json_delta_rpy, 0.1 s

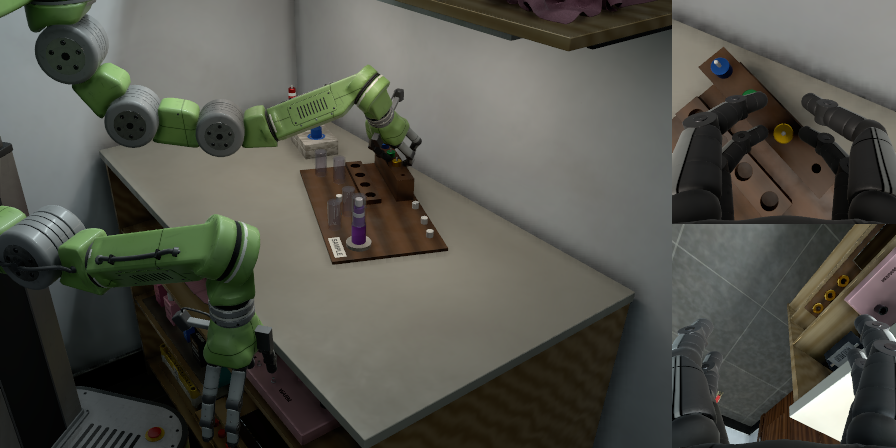R 580 -235 840, 0 0 -100, 0 100 0, 126, tips 18 -74 147, 18 74 147, -18 74 147, -18 -74 147. L 650 544 889, 18 58 -80, 96 -30 0, 31, tips 18 23 147, 18 -23 147, -18 -24 147, -18 23 146. Base. Camera 920 -890 1556, -25 83 -51, 96 28 -1

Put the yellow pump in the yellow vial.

{"left": {"grip": 0.17, "thumb": {"thumb_x": 0.0, "thumb_y": -2.5, "thumb_z": 0.0}, "index": {"index_x": 0.0, "index_y": 2.5, "index_z": 0.0}, "middle": {"middle_x": 0.0, "middle_y": 2.5, "middle_z": 0.0}, "ring": {"ring_x": 0.0, "ring_y": -2.1, "ring_z": 0.0}}}
